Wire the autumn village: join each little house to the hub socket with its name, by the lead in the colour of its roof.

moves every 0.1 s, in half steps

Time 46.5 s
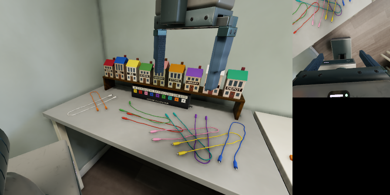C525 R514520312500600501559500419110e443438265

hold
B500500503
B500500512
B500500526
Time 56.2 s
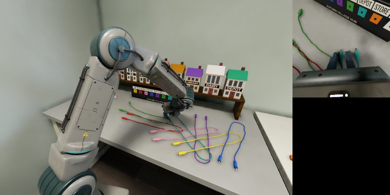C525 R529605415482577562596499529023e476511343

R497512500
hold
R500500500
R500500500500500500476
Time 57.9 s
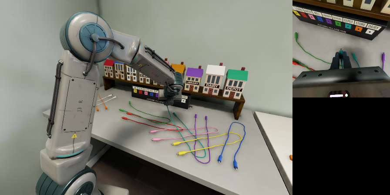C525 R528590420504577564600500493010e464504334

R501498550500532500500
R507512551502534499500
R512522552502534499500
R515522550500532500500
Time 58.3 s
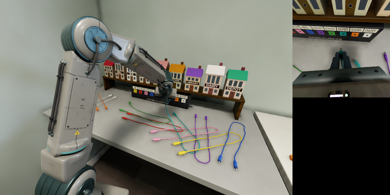C525 R530592431520576561595500469010e462506340

R516516540500528500500
R512510528500524500500
R505504514500514500500
hold
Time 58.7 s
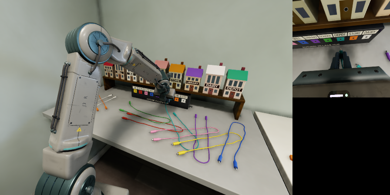C525 R532594436528577558590500456010e460508347

hold
hold
R511500519
R521500537
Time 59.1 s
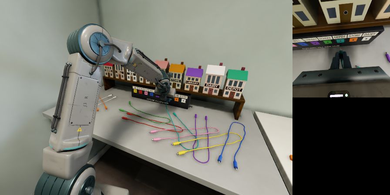C525 R533594439528577558590500456010e460509349

R518502536
R512500524
R509498516
R506500515502500499500
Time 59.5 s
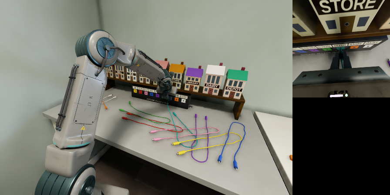C525 R536594444528577558590500456010e462512354

R506500515
R508500519
R507500517
R508500514503500498500
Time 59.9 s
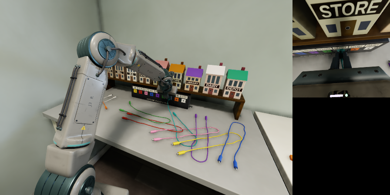C525 R536594445528577557590500456010e462513356

R505500511
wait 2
R505500511
R505500514
hold
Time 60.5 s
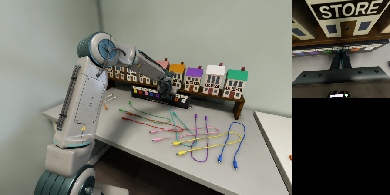C525 R537594446528577558590500456010e463514356

R506500513
hold
hold
R502500506
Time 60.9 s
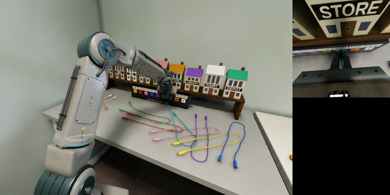C525 R537594446528577557590500456010e463514356

R500500500502500499500
R499500498
hold
R499500498
hold
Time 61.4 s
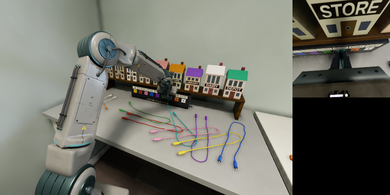C525 R536594446528576558590500456010e463513355

R499500498498500501514
hold
hold
hold
R499498498
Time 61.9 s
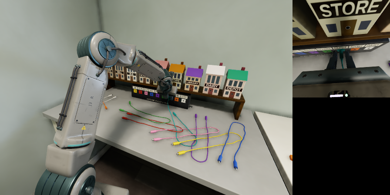C525 R536594445528577557590500456024e462513355

R496488491502496499500
R493476480502490499500
R494468470503482500500
R495466465503472500500
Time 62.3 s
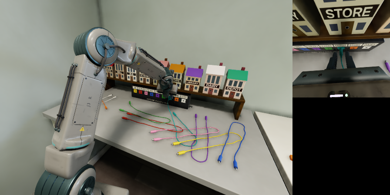C525 R535590442524576560593500463024e463510350

R499466457504468499500
R502470454504468499500e513488462
R508476453504468499500
R514482454504468499500
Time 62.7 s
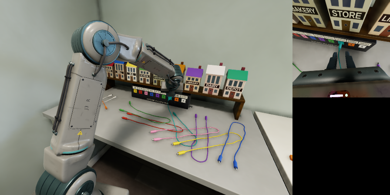C525 R535584432509574567599500486024e467507341

R519490450504470499500
R518498453503468500500
R519512457503468500500
R518526463506470501500
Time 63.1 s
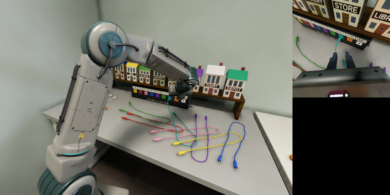C525 R540583422493572569600500510024e474508339

R510530476506472501500
R503528491503478500500
R502518499500488500500
R500504500500496500500
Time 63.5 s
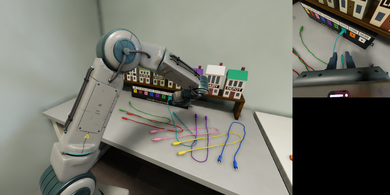C525 R541589419482570569597500525024e480512341

hold
hold
R500514503
R500528503
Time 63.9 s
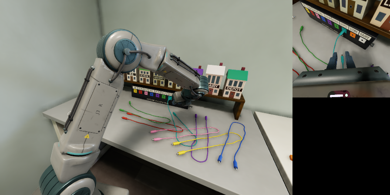C525 R541589419482570569597499526024e481512341

R501534502
R500536500500498500500
R500540500
R501540502
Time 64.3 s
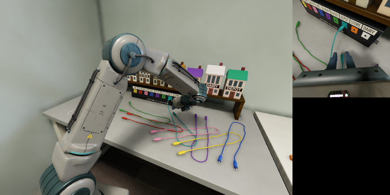C525 R541598419481570569596499527024e484514343

R500540500
R500540500
R500532500
R500522500
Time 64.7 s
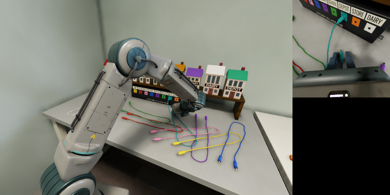C525 R541606419481570569596499527024e486517345

R500512500
R500504500
hold
R500500500500500500476
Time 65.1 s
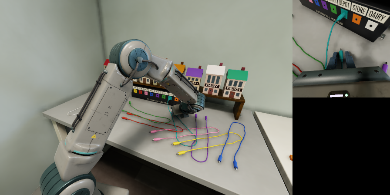C525 R541607419481570569596499527024e487517345

hold
hold
hold
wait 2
R500486500500504500500
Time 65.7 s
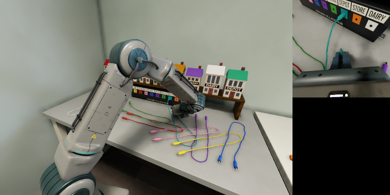C525 R541607419481570569596500526010e487517345

R503468498500510500500
R513446494500516500500
R524434488500518500500
R541430481500518500500
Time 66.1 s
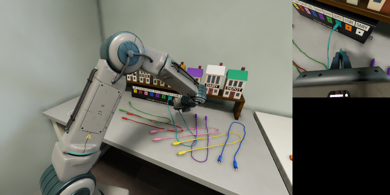C525 R545595417490570571599499515010e482513342

R558430474500520500500
R572438470500520500500
R579446467500520500500
R584456466500520500500
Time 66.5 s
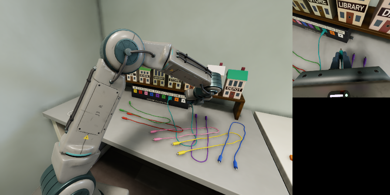C525 R561582411500570571600500500010e483512339

R586460467502520499500e523512506
R586464467502520499500
R589470470500522500500
R592472470500522500500
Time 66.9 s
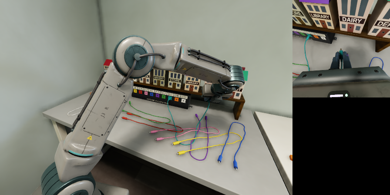C525 R580575403511570571599500484010e489515340

R592476475502520499500
R596480480502520499500
R596484487500520500500
R584492502500520500500
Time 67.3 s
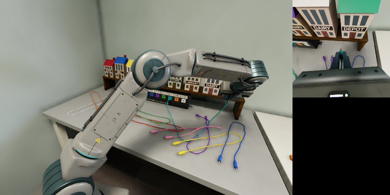C525 R601571400521570568595500470010e500524341

R568498514502520499500
R544502518500520497500
R525504519500520497500
R508502514502512499500
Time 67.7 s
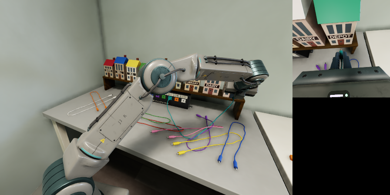C525 R609571404531569565590500457010e505530345

R502502503500504500500
hold
hold
hold
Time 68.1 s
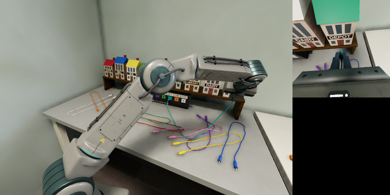C525 R609571404532569565590500456010e505530345

hold
R506500513
R513502525
R513502525
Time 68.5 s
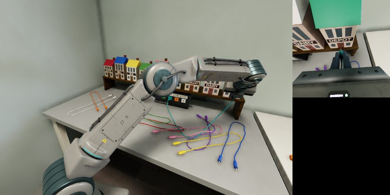C525 R611572407531570565590500456010e507532346

R508500519
R507498517502502499500
R508500519
R508500521502500499500
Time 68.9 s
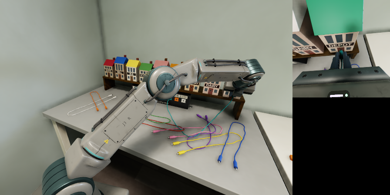C525 R612571410532569564590500456010e509535348

R507502527504500499500
R506502525
R504502519
hold
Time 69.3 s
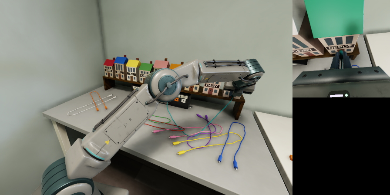C525 R613571411532569565589500455010e510537348

R503502518
hold
hold
R501500509502498499500
R498500501
